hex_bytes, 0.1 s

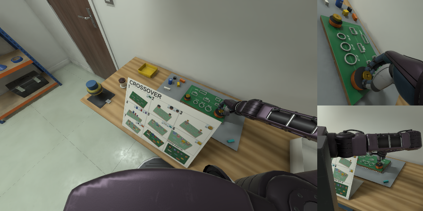R 361 532 303, 0 100 0, 7 0 100, 18, tips 12 23 104, 20 54 105, 5 54 105, -9 34 54, -18 33 49. Base. Camera 604, 0 84 54, 100 0 0

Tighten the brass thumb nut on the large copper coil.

8027EE8098007FF9B1F768008008007FF7F27FF8008008008008008008018017F1800800800
